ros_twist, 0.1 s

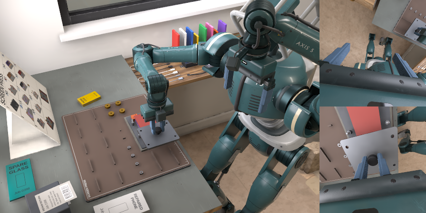R 410 -141 102, 0 1 -100, -98 18 0, 25. L 347 177 436, 0 0 -100, 0 -100 0, 110. Base. Camera 879 600 936, -42 -65 -64, -83 55 -2

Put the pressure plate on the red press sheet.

right_twist: {linear: {x: -0.053, y: -0.271, z: 0.001}, angular: {x: 0.01, y: -0.02, z: 0.00}}
right_gripper: {position: 0.000}
left_twist: {linear: {x: 0.000, y: 0.000, z: 0.000}, angular: {x: 0.00, y: 0.00, z: 0.00}}
left_gripper: {position: 0.110}
cmd_vel: {linear: {x: 0.000, y: 0.000}, angular: {z: 0.00}}
